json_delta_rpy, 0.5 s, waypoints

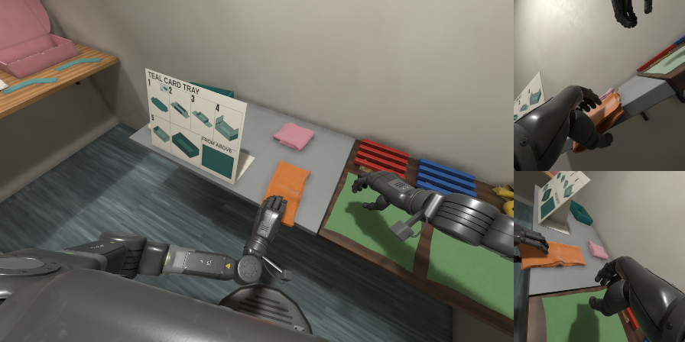R 421 -191 943, 22 16 -96, 78 56 28, 31, tips 15 24 124, 21 70 125, 4 70 125, -12 70 121, -27 72 109. L 393 22 800, 75 -14 -64, -63 12 -77, 62, tips 15 -9 124, 21 -87 126, 4 -87 125, -13 -86 122, -27 -87 109. Base. Head 14 52. Camera 66 17 1442, 59 15 -79, 24 -97 0

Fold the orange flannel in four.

{"right": {"position": {"x": -0.1, "y": 0.2, "z": 0.1}, "rotation": {"roll": 0.2, "pitch": 0.2, "yaw": -0.8}, "thumb": {"thumb_x": 0.1, "thumb_y": -0.2, "thumb_z": 0.0}, "index": {"index_x": 0.1, "index_y": -1.0, "index_z": 0.2}, "middle": {"middle_x": 0.0, "middle_y": 0.1, "middle_z": 0.0}, "ring": {"ring_x": 0.0, "ring_y": -0.4, "ring_z": -0.1}, "little": {"little_x": 0.1, "little_y": -0.6, "little_z": 0.0}}, "left": {"position": {"x": -4.8, "y": 0.3, "z": 3.2}, "grip": 0.50, "thumb": {"thumb_x": 0.0, "thumb_y": -7.0, "thumb_z": 0.0}, "index": {"index_x": 0.0, "index_y": 8.7, "index_z": 0.0}, "middle": {"middle_x": 0.0, "middle_y": 9.2, "middle_z": 0.0}, "ring": {"ring_x": 0.0, "ring_y": 8.3, "ring_z": 0.0}, "little": {"little_x": -0.1, "little_y": 6.7, "little_z": 0.1}}, "base": {"forward": -0.1, "left": 0.2, "turn_left": 0.0}, "head": {"pan": 0.2, "tilt": -0.1}}
